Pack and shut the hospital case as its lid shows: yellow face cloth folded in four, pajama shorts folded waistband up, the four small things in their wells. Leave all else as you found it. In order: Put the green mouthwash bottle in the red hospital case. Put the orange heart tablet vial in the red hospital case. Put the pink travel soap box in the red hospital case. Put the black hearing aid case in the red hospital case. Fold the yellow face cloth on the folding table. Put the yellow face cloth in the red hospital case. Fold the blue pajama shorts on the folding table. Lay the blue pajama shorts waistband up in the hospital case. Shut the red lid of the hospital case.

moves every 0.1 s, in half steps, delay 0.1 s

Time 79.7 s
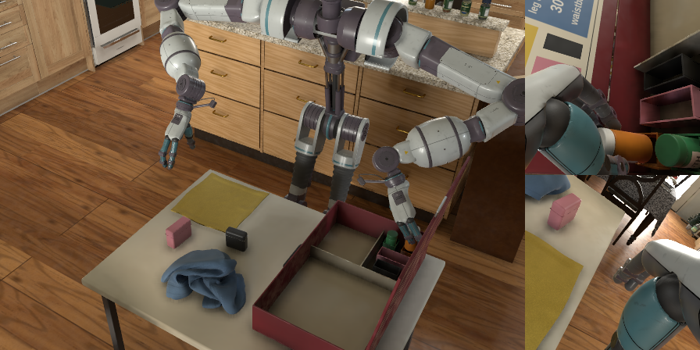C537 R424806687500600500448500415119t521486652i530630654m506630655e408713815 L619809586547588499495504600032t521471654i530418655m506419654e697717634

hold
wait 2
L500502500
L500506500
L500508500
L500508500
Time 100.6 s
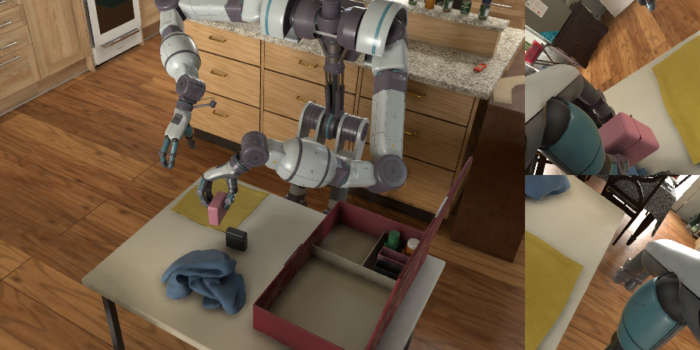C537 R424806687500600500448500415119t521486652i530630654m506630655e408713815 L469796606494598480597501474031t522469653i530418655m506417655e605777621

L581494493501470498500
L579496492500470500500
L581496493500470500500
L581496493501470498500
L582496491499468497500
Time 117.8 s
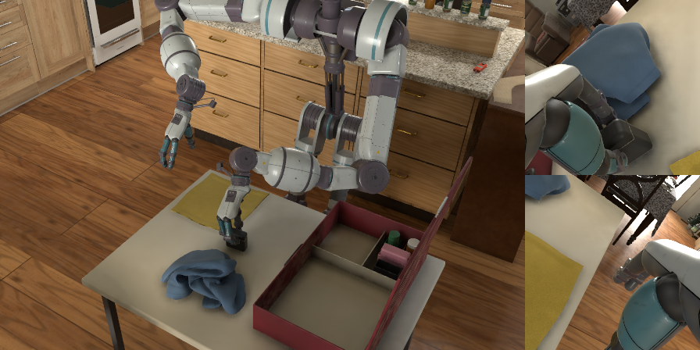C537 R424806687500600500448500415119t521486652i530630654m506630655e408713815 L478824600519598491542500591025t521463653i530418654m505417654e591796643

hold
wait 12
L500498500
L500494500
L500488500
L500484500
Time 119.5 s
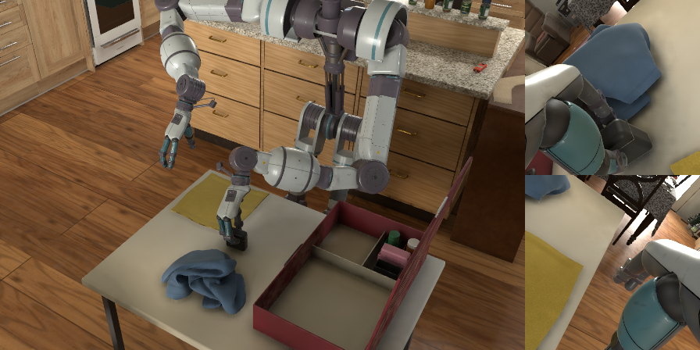C537 R424806687500600500448500415119t521486652i530630654m506630655e408713815 L478823600519598491542500591025t521464653i530419655m506417654e591795643

L500482500
L500484500
L500486500
L500490500
hold
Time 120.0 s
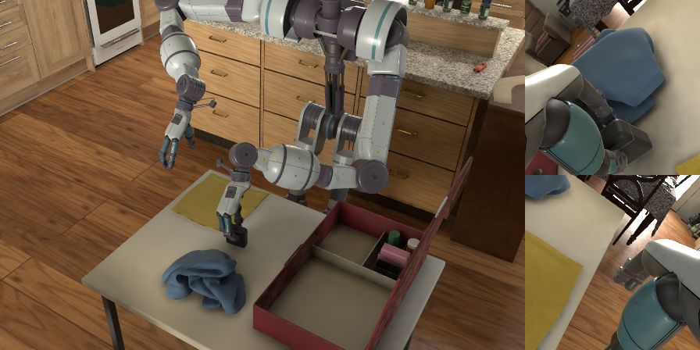C537 R424806687500600500448500415119t521486652i530630654m506630655e408713815 L478819600519598491542500591025t521464653i530419655m506417654e591795642

L500498500t503485496
hold
hold
L505484498
L511466498
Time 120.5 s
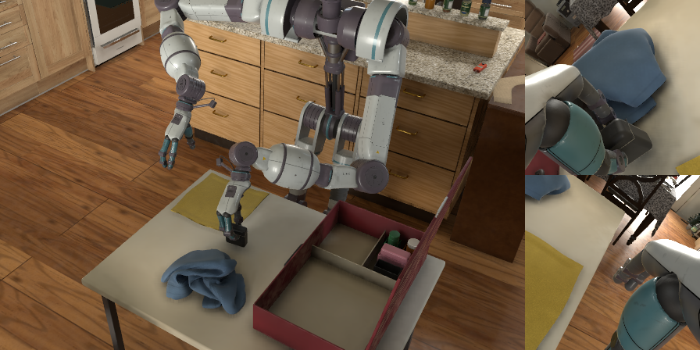C537 R424806687500600500448500415119t521486652i530630654m506630655e408713815 L478818600519598491542500591025t522464653i530419655m506418654e591795642

L519442494500498500500
L525430494
L535424491e514482473
L546432491e525482471
L559446489500502500500
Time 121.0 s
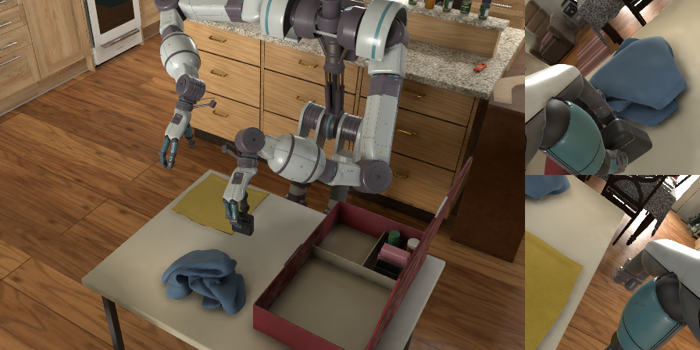C537 R424806687500600500448500415119t521486652i530630654m506630655e408713815 L486801598519598491542500591025t522464653i530419655m506418654e594791637

L569458486
L578474485503504499500
L582484485
L585494484501502498500
L583494483500502500500e584492496
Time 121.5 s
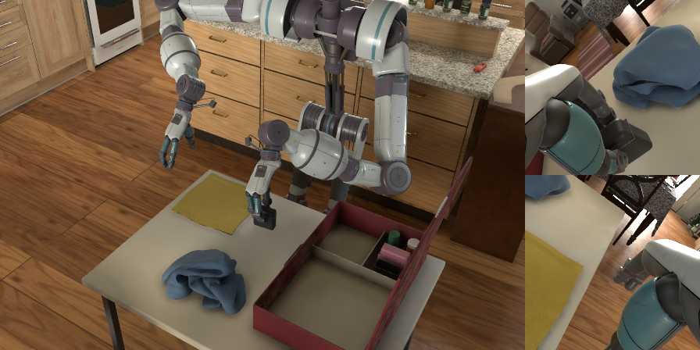C537 R424806687500600500448500415119t521486652i530630654m506630655e408713815 L506795595518598491544500590025t522464653i530419655m506418654e611790635

L582494485500504500500
L582492485
L582494485501502498500
L583494483501502498500
L583494483500504500500
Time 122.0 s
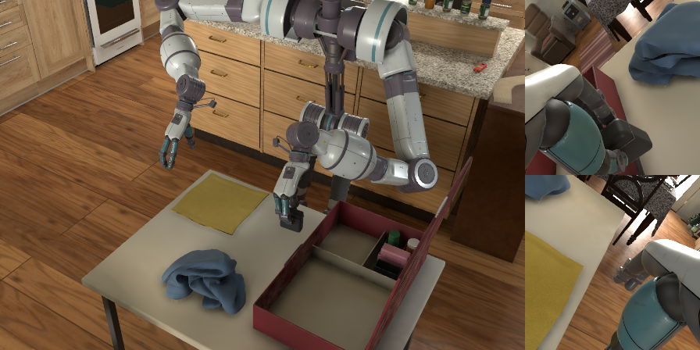C537 R424806687500600500448500415119t521486652i530630654m506630655e408713815 L527793591518598490546500589025t522464653i530419655m506418654e633787635

L583494483
L583494481500502500500e590470509
L582496479501502498500t501485496m500505499
L581500476503502499500
L579500475
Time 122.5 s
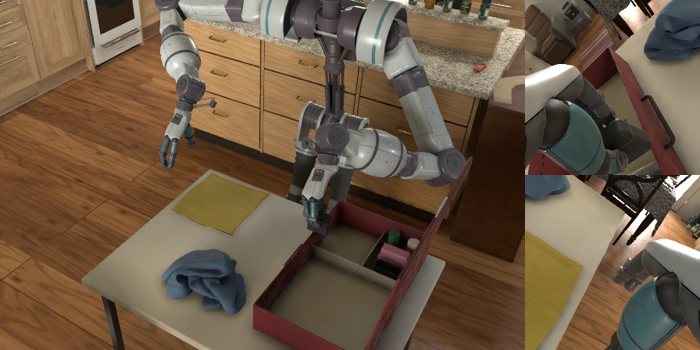C537 R424806687500600500448500415119t521486652i530630654m506630655e408713815 L548792586518598490549500587025t522464653i530419655m506418654e656780639

L580500472500502500500
L579500469
L579502469500502500500
L577502468
L577502468
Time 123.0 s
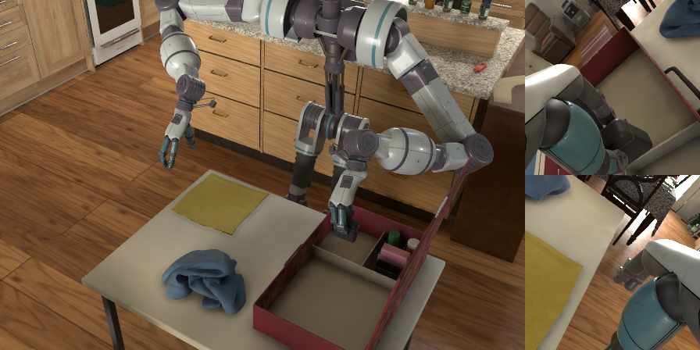C537 R424806687500600500448500415119t521486652i530630654m506630655e408713815 L568793578518598490550500587025t522464653i530419655m506418655e677769644

L579502469500502500500e575438523
L579502469e575434523
L579506469
L577516470
L572524471498502499500
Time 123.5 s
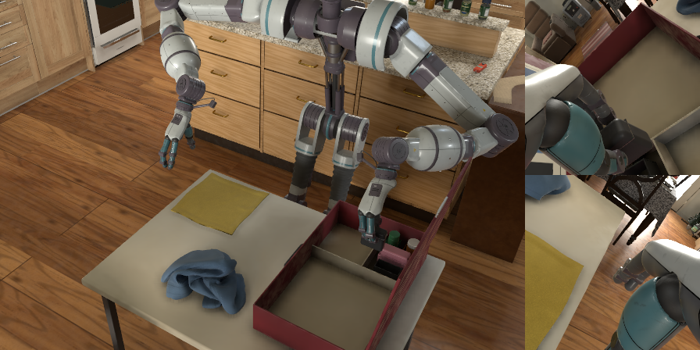C537 R424806687500600500448500415119t521486652i530630654m506630655e408713815 L589795570517598490551500586025t522464653i530419655m506418655e694754651

L559544477
L547560483
L527558491
L510546495
L501526498
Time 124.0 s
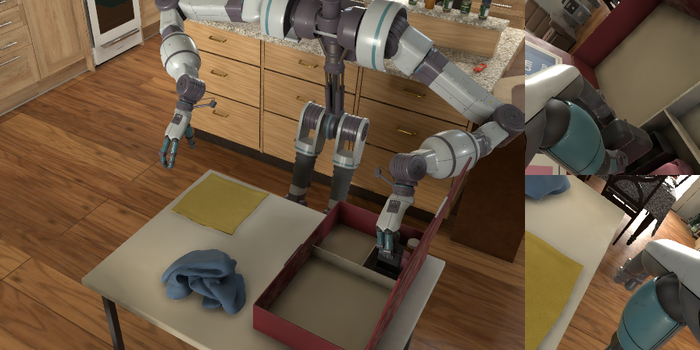C537 R424806687500600500448500415119t521486652i530630654m506630655e408713815 L599807566517598489552500586025t522464653i530419655m506418655e700753657

hold
hold
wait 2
L499502502
L501504503500502500500
L501508503500504500500
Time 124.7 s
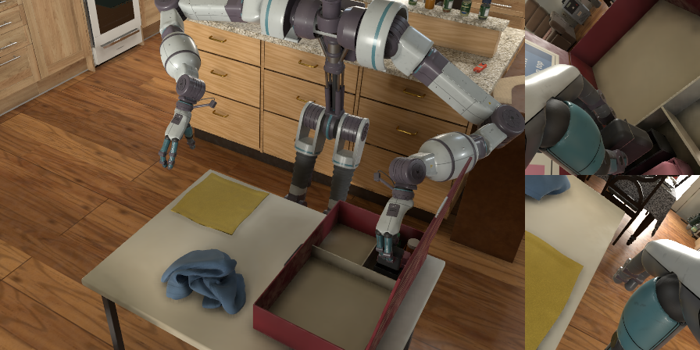C537 R424806687500600500448500415119t521486652i530630654m506630655e408713815 L599808566518598489552500586025t522464653i530419655m506418655e699753658

L502508501500506500500
L502510501
L502510501
L499510502
L499510502
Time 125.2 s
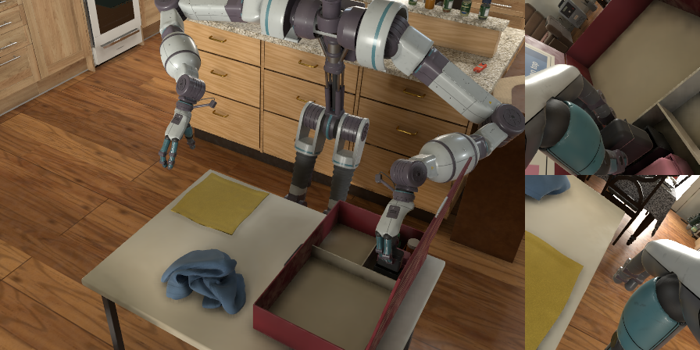C537 R424806687500600500448500415119t521486652i530630654m506630655e408713815 L599811566517598488554500584025t522464653i530419655m506418655e700753658

L500500500
hold
hold
hold
hold
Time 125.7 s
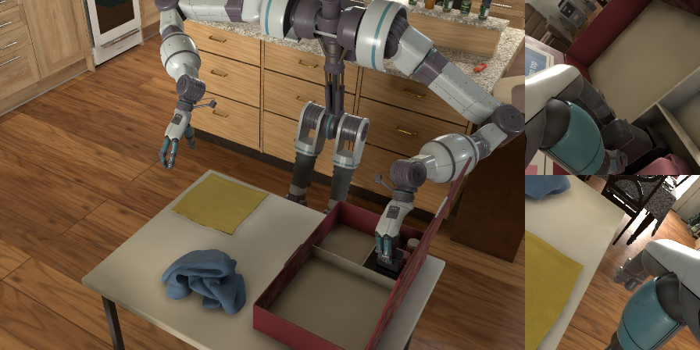C537 R424806687500600500448500415119t521486652i530630654m506630655e408713815 L599811566517598489554500584025t522463653i530419655m506418655e700753658

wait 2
L499498497
L497498497
L497500497
L498506499
L500508500
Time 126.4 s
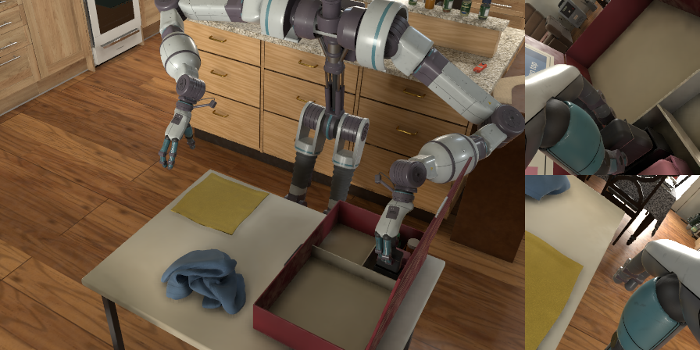C537 R424806687500600500448500415119t521486652i530630654m506630655e408713815 L598811566517598489554500584025t522464653i530419655m506418655e699754658

L500510500
L500498500
hold
hold
hold
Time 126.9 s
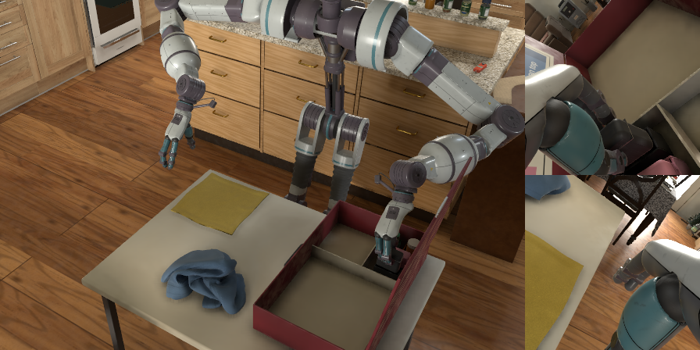C537 R424806687500600500448500415119t521486652i530630654m506630655e408713815 L598811566517598489554500584025t522464653i530419655m506418655e699754658

hold
hold
L503498499
L503496499
L503496499
L503498499
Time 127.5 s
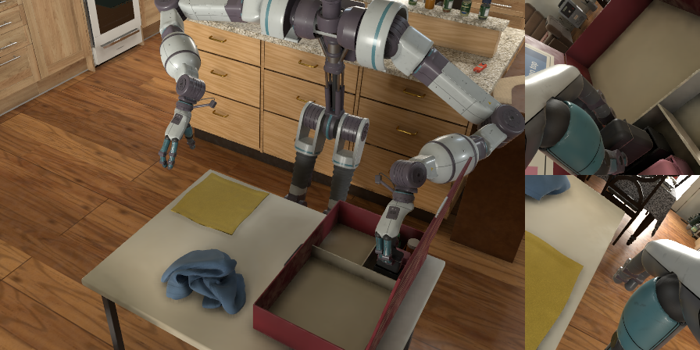C537 R424806687500600500448500415119t521486652i530630654m506630655e408713815 L599810566517598488554500584025t522464653i530419655m506418655e700753658

L503500499
hold
hold
L499500502
L499500502499500497500t501486496i501510497m500506497
L497500503498500495500
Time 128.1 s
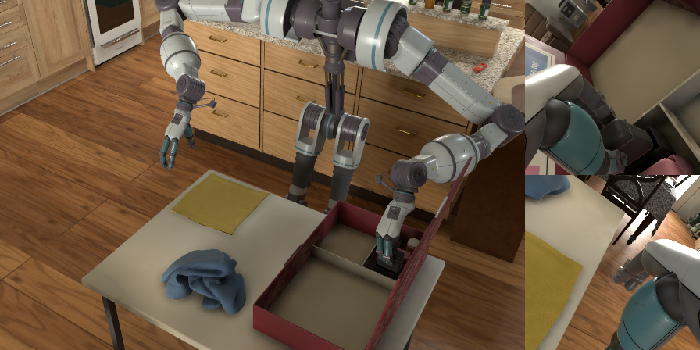C537 R424806687500600500448500415119t521486652i530630654m506630655e408713815 L599810566517598488554500584025t522464653i530419655m506418655e700753658

L497498503496500494500
L497500501498500495500
L497504501
L498508499
L500510500
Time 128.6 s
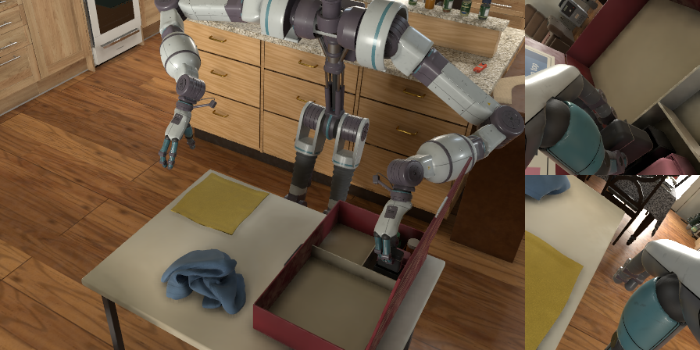C537 R424806687500600500448500415119t521486652i530630654m506630655e408713815 L599811566521597487554500584025t521464653i531419654m506418654e699754657

L500500500
L502498501
hold
hold
hold
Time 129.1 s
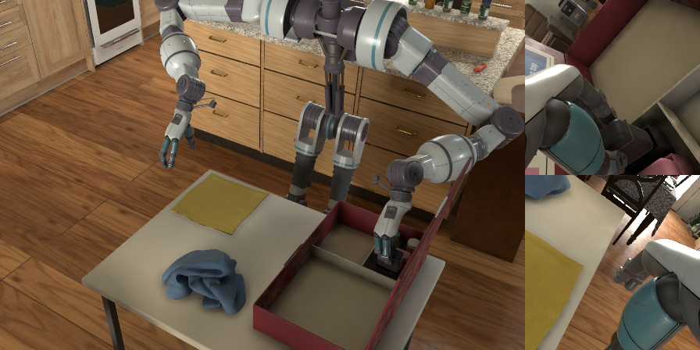C537 R424806687500600500448500415119t521486652i530630654m506630655e408713815 L599811566521597487554500584025t521464653i531419654m506418654e699754657

hold
hold
L500500500498498499500
L500498500498496499500
L500498500500494500500
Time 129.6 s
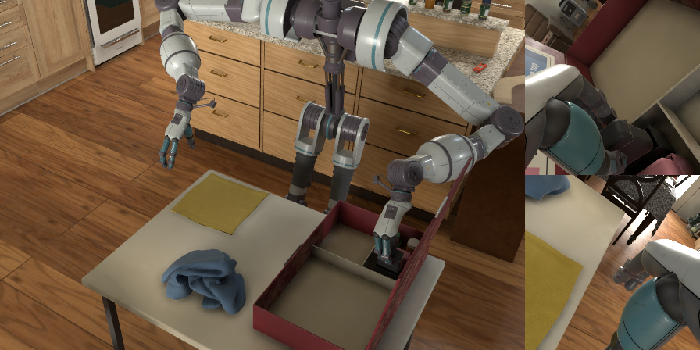C537 R424806687500600500448500415119t521486652i530630654m506630655e408713815 L599811566521597486554500584025t521464653i531419654m506418654e698755658

L498498499
L498502499500498500500
L500506500t502485496i499509498m500505498
L500508500
L500508500
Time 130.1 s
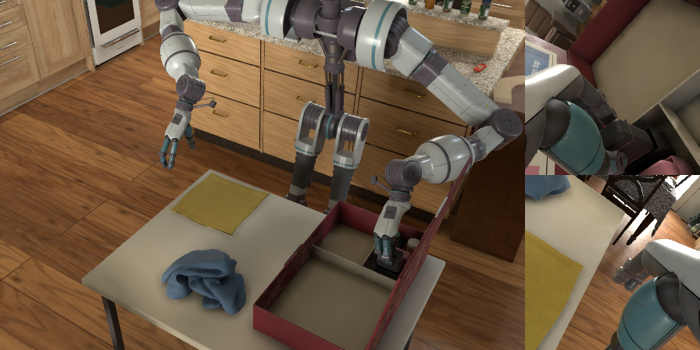C537 R424806687500600500448500415119t521486652i530630654m506630655e408713815 L599811566521597487551500586025t521464653i531419654m506418654e698756658

L500508500
L500508500
L500508500
L500508500
L502508501
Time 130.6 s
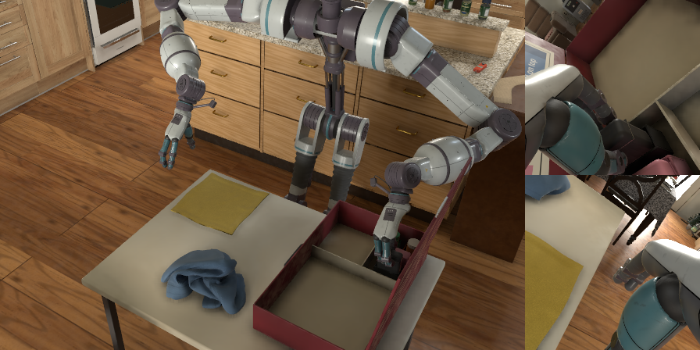C537 R424806687500600500448500415119t521486652i530630654m506630655e408713815 L598813566521597487551500586025t522464653i530419655m506418654e697757658

L502508501
L500508500
L500508500
L500508500
L500508500
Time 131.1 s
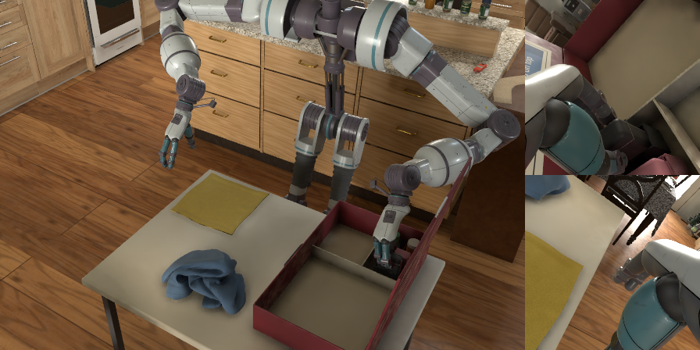C537 R424806687500600500448500415119t521486652i530630654m506630655e408713815 L599815566521597487551500586025t522464653i530419655m506418654e697758659

L500508500
L500508500
L500508500
L500508500
L500506500
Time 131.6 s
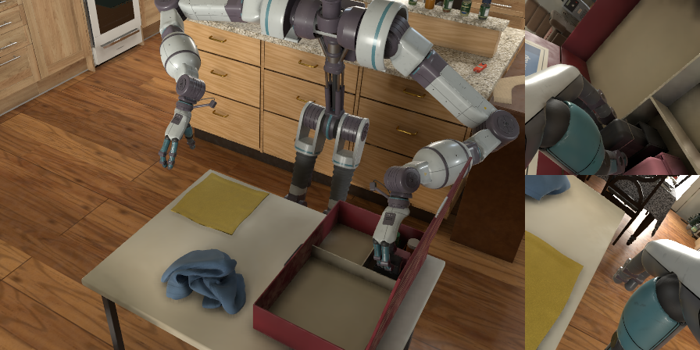C537 R424806687500600500448500415119t521486652i530630654m506630655e408713815 L599817566521597487551500586025t522464653i530419655m506418654e696759659

hold
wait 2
Lt501492499i500505499m500502500
Lt501500500i500501500m500501500
Lt500501500i500499500m500499500
hold
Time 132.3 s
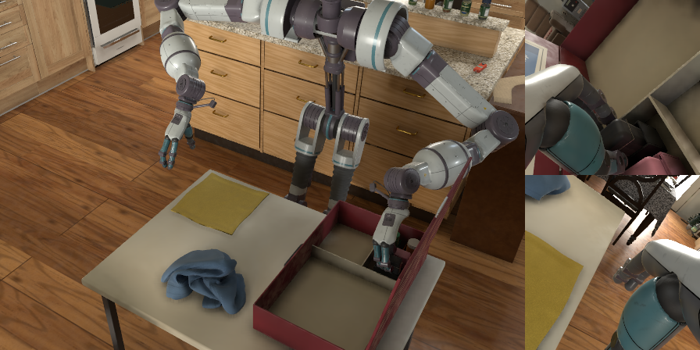C537 R424806687500600500448500415119t521486652i530630654m506630655e408713815 L599818566521597487551500586027t522465654i530418655m506418654e696760660

Lt500500499i500499500m500499500
Lt500501500i500499500m500499500
Lt500503500i500497500m500497500
hold
Lt500503500i500499500m500499500
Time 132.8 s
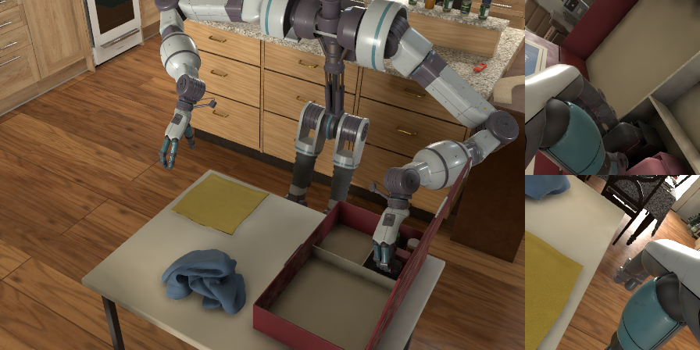C537 R424806687500600500448500415119t521486652i530630654m506630655e408713815 L599818566521597487551500586032t522467653i530415655m506415654e696760660

Lm500501500
hold
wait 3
Lt500503500
hold
hold
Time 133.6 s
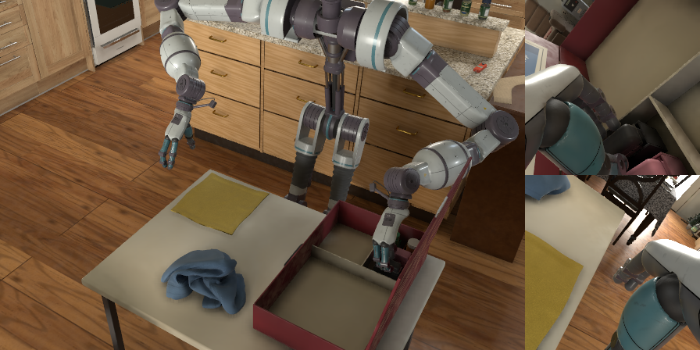C537 R424806687500600500448500415119t521486652i530630654m506630655e408713815 L598818566522597487551500586033t522468653i530415655m506415654e696760659

hold
L501490503
L499478502
L499462502t500502501
L497452503t500500501
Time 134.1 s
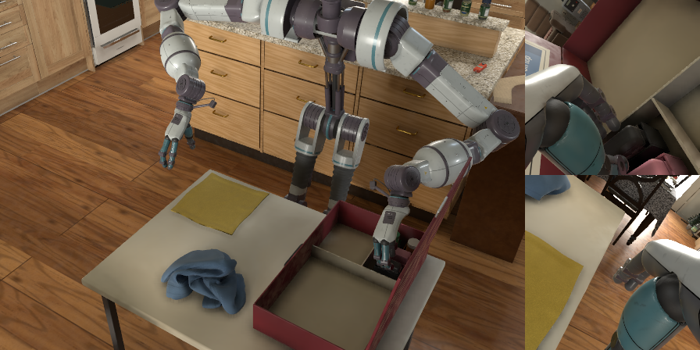C537 R424806687500600500448500415119t521486652i530630654m506630655e408713815 L598814566521597487551500586035t521470653i530415655m506415654e697758659

L494446506t500499500
L488448510
L487450512m500499500
L487452512
L490458509
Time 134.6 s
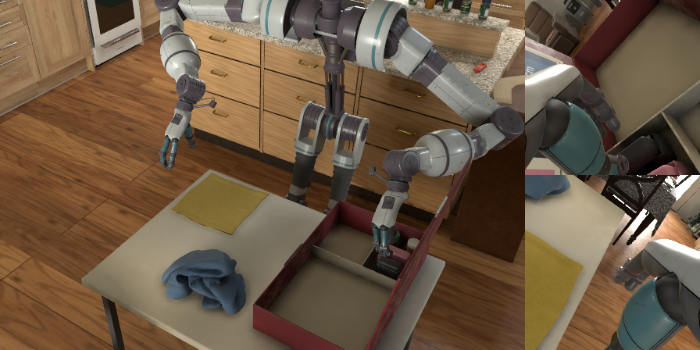C537 R424806687500600500448500415119t521486652i530630654m506630655e408713815 L596801569521597487551500586034t522469653i530415655m506414654e698753655

L494470506i499500500
L497486503
L499496502
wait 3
R502500501
R507502498499502496500
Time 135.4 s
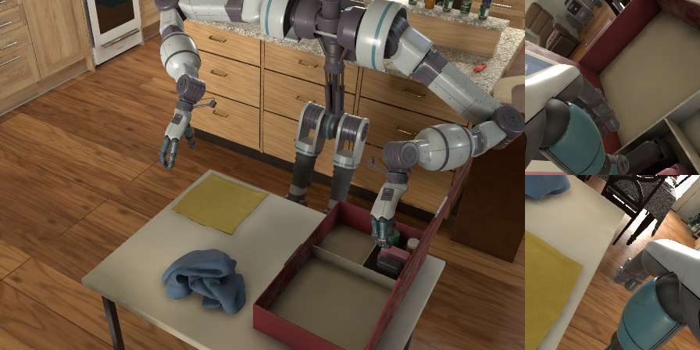C537 R424806687500600500448500415119t521486652i530630654m506630655e408713815 L595797570521597487551500586034t522469653i529415655m506414654e698752654

R516504497498504489500
R523506495495506483500
R532508494495510477500
R541510493496512471500
R550510492495516466500
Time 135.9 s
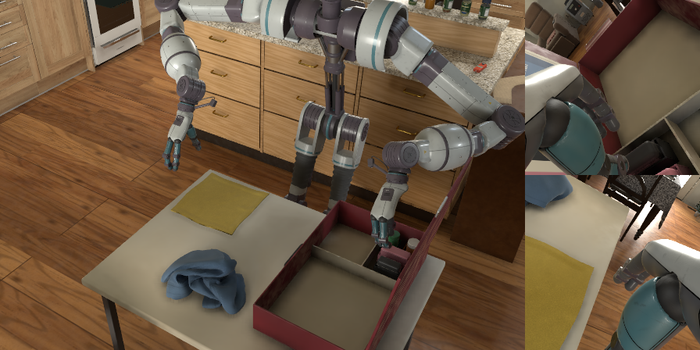C537 R432807686516599496443506418119t521486652i530630654m506630655e408714815 L595797570521597487551500586034t522469653i529415655m506414654e698752654

R555506488493518461500
R560502486493522455500
R565498485493526449500e504516501
R568494482494528445500e506524502
R569490480494532439500
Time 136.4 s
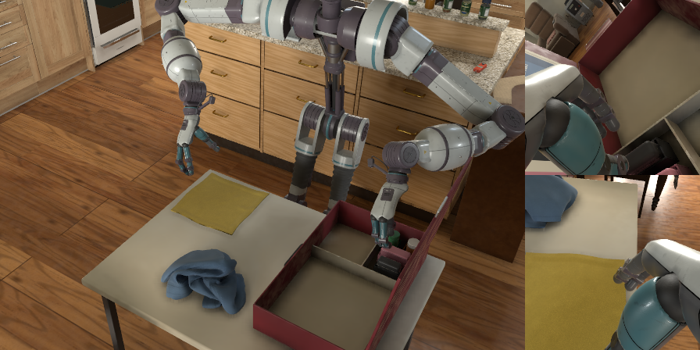C537 R449807682552584484434528430119t521486652i530630654m506630655e409718815 L595797570521597487551500586034t522469653i529415655m506414654e698752654

R566482475496536435500
R561476473497540431500
R554468468499544427500
R546464468500546423500e509526505
R536460466501550420500
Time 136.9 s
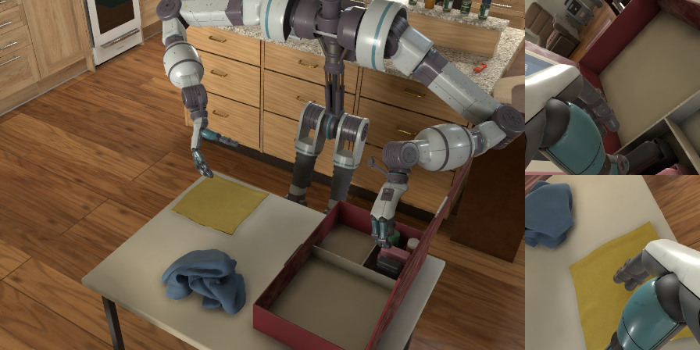C537 R466798673581540458443567453119t521486652i530630654m506630655e410723815 L595797570521597487551500586034t522469653i529415655m506414654e698752654

R521458465504552417500
R507456464506556413500
R492458463507558409500e512526509
R479460463510560408500e514530514
R467462467510560406500
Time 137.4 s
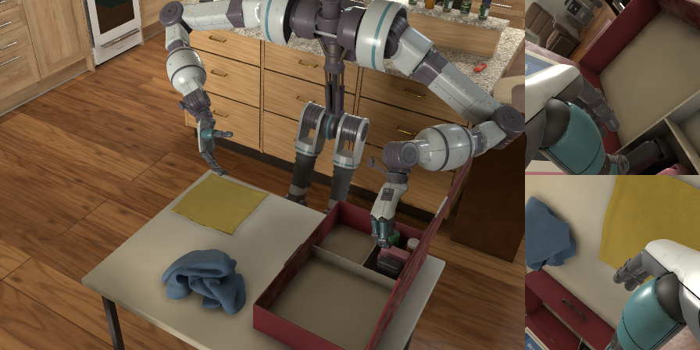C537 R466785662559485420492597476119t521486652i530630654m506630655e413730817 L595797570521597487551500586034t522469653i529415655m506414654e698752654

R456462469510562402500
R446470474509562399500
R439474480507562396500
R438482488508562395500
R437492497508562395500e506510502
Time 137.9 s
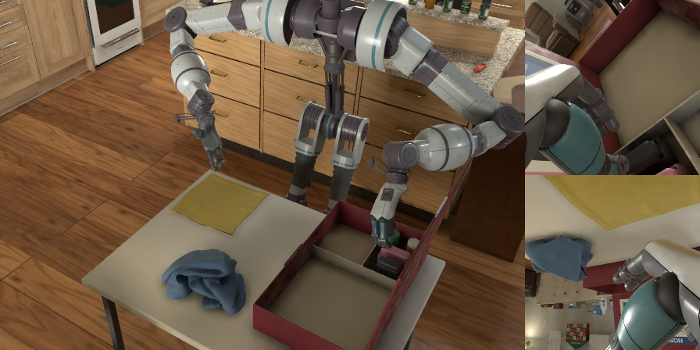C537 R449777655484472405561573468119t521486652i530630654m506630655e416736820 L595797570521597487551500586034t522469653i529415655m506414654e698752654

R442502502506562394500e504510501
R447514511506562396500e508516503
R457524520505560398500e511518506
R466532528504558401500e511516506
R477540534505558404500
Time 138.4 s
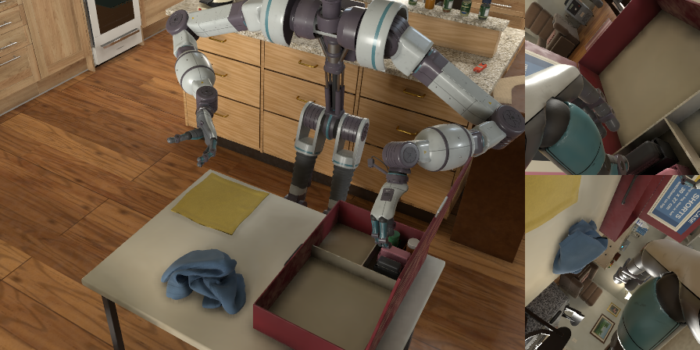C537 R433783660432520430573507432119t521486652i530630654m506630654e418739820 L595797570521597487551500586034t522469653i529415655m506414654e698752654

R486544538505556410500
R498546540505554415500e511516506
R508546543507554422500e507512505
R513544545507552426500e508510503
R520542545507550432500e509512505
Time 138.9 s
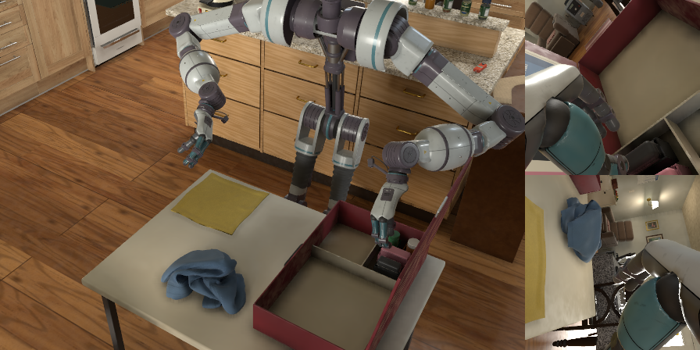C537 R433797672442574465523474406119t521486652i530630654m506630654e421743822 L595797570521597487551500586034t522469653i529415655m506414654e698752654

R524540545509548439500e508512503
R527534544510544444500e508508503
R530530541509542450500e508510503
R529526538511538457500e506510502
R528520535511534464500e506510502
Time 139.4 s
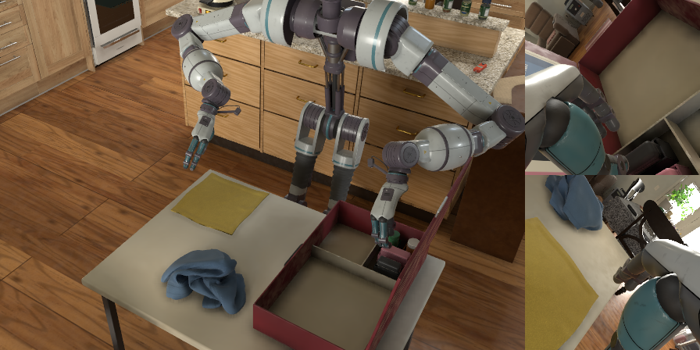C537 R442807684475596488473482405119t521486652i530630654m506630654e422745823 L595797570521597487551500586034t522469653i529415655m506414654e698752654

R525516532510530467500e506506502
R524516528509526474500e502506501
R520510522507520479500e504506501
R517508519506516483500e504506501
R512504513505512487500e502502501
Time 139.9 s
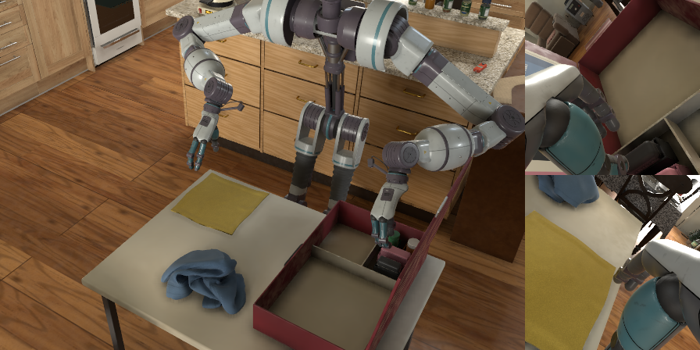C537 R448810691497600498451497413119t521486652i530630654m506630654e424746824 L595797570521597487551500586034t522469653i529415655m506414654e698752654

R507504509505508493500e501502498
hold
hold
R500502500500500500500
hold
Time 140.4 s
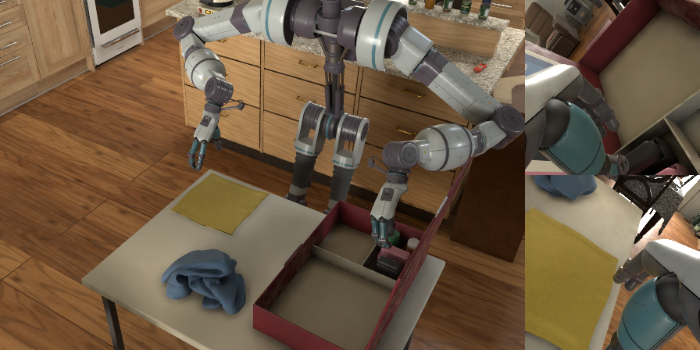C537 R449811692500600500448500415119t521486652i530630654m506630654e424747824 L595797570521597487551500586034t522469653i529415655m506414654e698752654

Rt500501500i500499500m500499500
Rt500504501i500496501m500496500 L491498507
R500502500t500507501i500493501m500492500 L481498519501500503500
R502506501t500509501i500491501m500490500 L464498534503500503500
R502508501t500510500i500491500m500490500 L451498548503500503500
R502510501t500510500i500491500m500490500 L444498556502500505500
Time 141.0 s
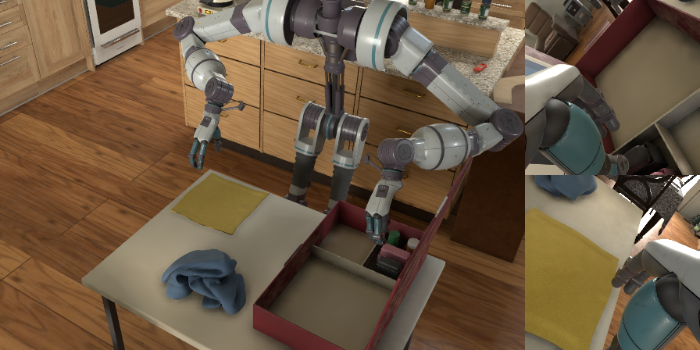C537 R450812692500600500448500415101t522497653i530618655m506619654e424747824 L588797576520597488551500586034t522469653i529415655m506414654e695756654

R500510500t500510500i500490500m500490500 L442496556502500505500
R501510503t500510500i500490500m500489500 L444496556504500506500
R502508501t500511500i500490500m500489500 L442496556504500506500
R502508501t500511500i500490500m500489500 L441498557504500506500
R502510501t500510500i500489500m500489500 L441498557504500506500
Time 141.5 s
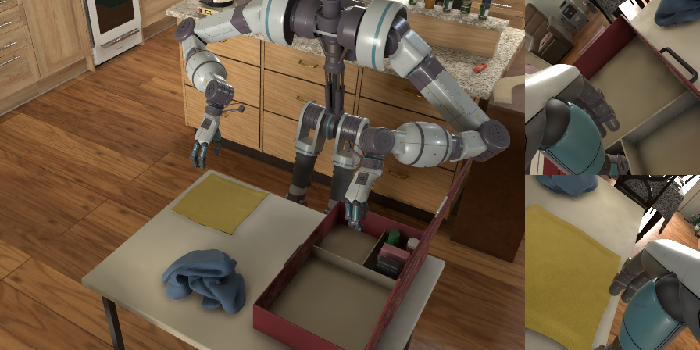C537 R450814692500600500448500415068t522514653i530602655m506602654e425749824 L573796591515598491551500586034t522469653i529415655m506414654e686767653

R502510501t500510500i500489500m500489500 L442496556504500506500
R502510501t500509500i500489500m500490500 L444498556
R502508501t500509500i500494500m500495500 L444498556503500503500e451542493
R504510501t500508500i500494500m500495500 L444502556504500506500e451542495
R504510501t500502499i500495499m500497499 L444504556504502506500e449544501
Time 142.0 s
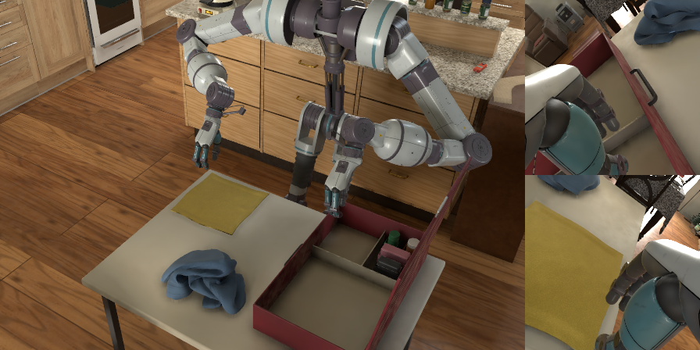C537 R450817693500600500448500415040t522528653i530588655m506589655e426750825 L558795605511599494551500586034t522469653i529415655m506414654e674779652

R502510501t500499500i500498500m500499500 L443510558504502506500e447546506
R500506500t500501500m500498500 L444510556502500505500e443544509
R501510503t500506499i500496499 L444518556503500503500e442544513
R502510501t499500500i500499500m499500500 L444520556503500503500e443542516
R502508501t500499500m499500500 L446524557
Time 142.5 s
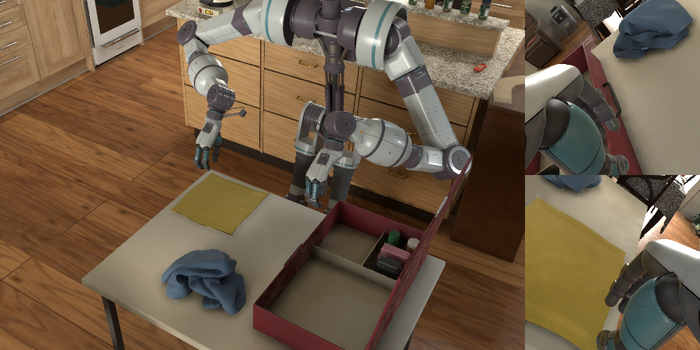C537 R451819693500600500448500415032t522531653i530583654m506585654e427752825 L544799620507600496552500586034t522469653i529415655m506414654e659790655

R502508501t500499500i500502500m500500501 L448528556501500503500
R502506501t500501500i500501500m501499500 L451530555501500503500
R502506501 L450532556
R502506501 L448532556501500503500
R502508501 L448532556
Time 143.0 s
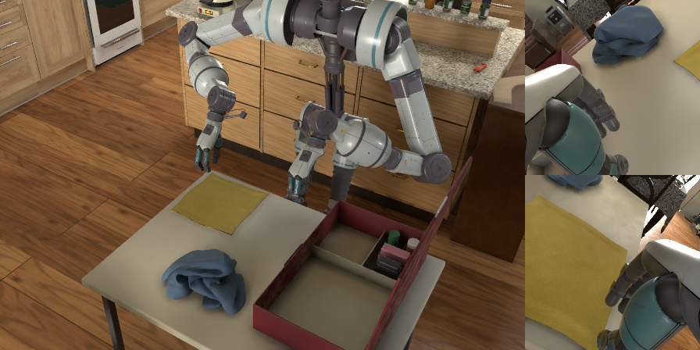C537 R451821693500600500448500415034t521531653i530585655m506585654e428753825 L530806634505600497552500586034t522469653i529415655m506414654e646800662

R502508501 L449532554503500503500e456528527
R502508501 L451532555e459526526
R502508501 L451532555e459524530
R502508501 L448532556501500503500e458526534
R502506501 L448532556
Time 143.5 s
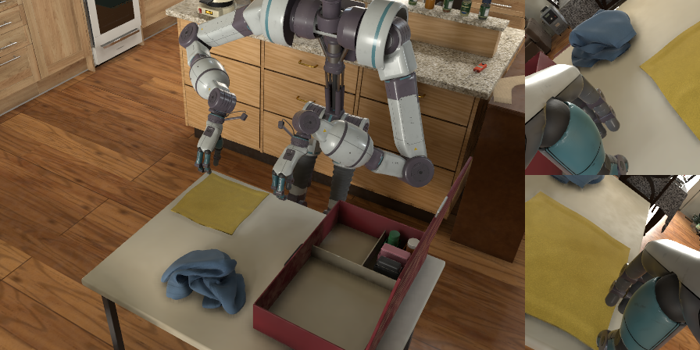C537 R452823693500600500448500415034t521531653i530585655m506585654e429754825 L517814648503600498551500586034t522469653i529415655m506414654e635807669

R502510501 L450534556503502503500
R502506501 L449530554
R502508501 L449532554501500503500
R502508501 L449532554501500503500e461516533
R502508501 L457528548501500503500e470512525
